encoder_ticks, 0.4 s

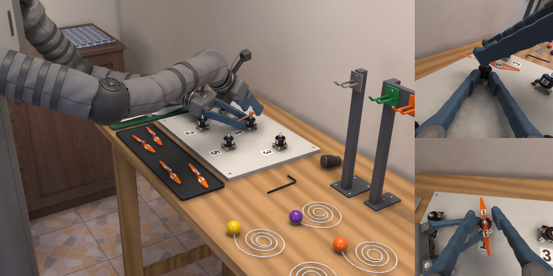R joints 69 3 -77 61 -137 50 0, 713 170 903, 49 54 -68, 74 -67 0, 32. L joints 18 30 -27 89 -131 19 -25, 692 181 850, 85 -47 -22, -48 -88 0, 17. Camera 608 -1241 1520, -1 89 -45, 100 1 -1
2828,2077,1167,2747,489,2618,2047,32,2253,2390,1736,3065,556,2267,1769,17

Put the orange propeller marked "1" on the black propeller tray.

2822,2075,1169,2732,514,2604,2014,32,2266,2390,1724,3051,572,2258,1761,13
